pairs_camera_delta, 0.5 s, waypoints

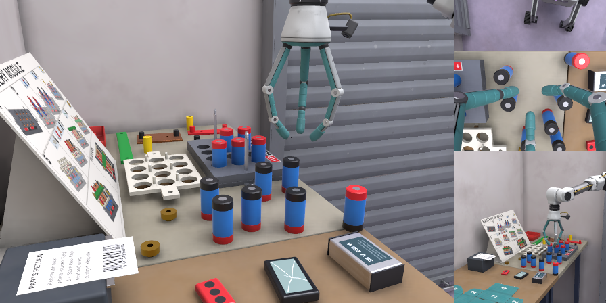R 126 -35 667, -1 95 31, -21 30 -93, 40, tips 0 -26 199, 23 13 200, -22 13 199. Base. Camera 320, -1 -95 -31

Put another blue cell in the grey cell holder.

position x=+77 y=+59 z=-64 rotation rx=+0.4 ry=+0.3 rz=-0.8 grip=+1 thumb thumb_x=+0 thumb_y=+0 thumb_z=+0 index index_x=+1 index_y=+0 index_z=+0 middle middle_x=+0 middle_y=+0 middle_z=+0 | base forward=+0 left=+0 turn_left=+0.0
